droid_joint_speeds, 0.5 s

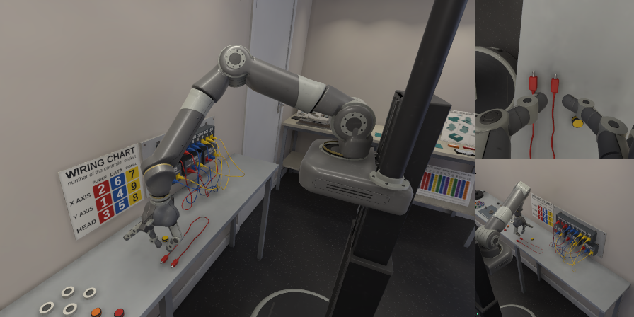R joints -10 66 33 91 -64 45 52, 541 322 893, 0 0 -100, 100 10 0, 20, tips 0 -23 176, 30 125 157, 0 21 178, -30 123 158. Torso joints 951. Base. Camera 68 831 1523, 36 -84 -41, -91 -42 6

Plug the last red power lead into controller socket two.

[-0.06, 0.16, -0.08, -0.10, -0.02, -0.10, 0.04, 0.87, 0.000, 0.000, 0.000, 0.000, 0.000, 0.000, 0.000, 0.000, 0.000, 0.000, 0.000, 0.000, 0.000, 0.000, 0.000, 0.000]
